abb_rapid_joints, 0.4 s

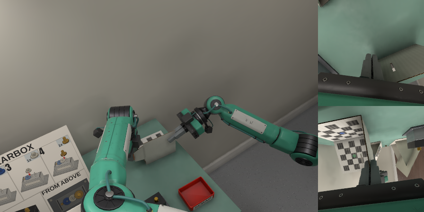R joints 43 -7 -33 72 -110 64 -52, 659 210 896, 7 93 -37, -100 7 -1, 1. L joints 102 47 -116 80 -79 75 -101, 678 370 883, 0 0 -100, 75 -66 0, 1. Torso joints 574. Base. Camera 89 537 1681, 65 -34 -68, -52 -85 -8
T_ROB_R: MoveAbsJ [43.2,-7.4,-32.8,71.5,-110.2,64.2,-52.2], vmax, fine, tool0;
T_ROB_R: g_MoveTo 1.4;
T_ROB_L: MoveAbsJ [102.3,46.9,-115.9,80.2,-78.9,74.8,-101.4], vmax, fine, tool0;
T_ROB_L: g_MoveTo 1.4;
Set_torso [573.5];
Set_base [0.0,0.0,0.0];

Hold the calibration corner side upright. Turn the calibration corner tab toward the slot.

T_ROB_R: MoveAbsJ [43.2,-7.4,-32.8,71.5,-110.3,64.1,-52.1], vmax, fine, tool0;
T_ROB_R: g_MoveTo 0.0;
T_ROB_L: MoveAbsJ [101.6,46.8,-114.8,80.1,-79.4,75.3,-119.2], vmax, fine, tool0;
T_ROB_L: g_MoveTo 0.0;
Set_base [0.0,0.1,0.0];
